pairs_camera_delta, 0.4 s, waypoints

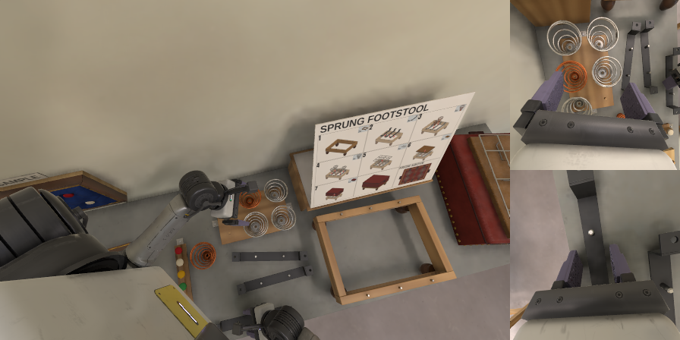R -11 475 733, -53 40 75, -21 -92 34, 46. L -35 103 680, 57 32 76, -6 94 -35, 94. Base. Camera 873, 0 -35 -94

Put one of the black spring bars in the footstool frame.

R: position x=-1 y=+1 z=+2 rotation rx=+0.1 ry=+0.2 rz=-0.1 grip=-46 | L: position x=-1 y=+0 z=-1 | base forward=+0 left=+0 turn_left=+0.0
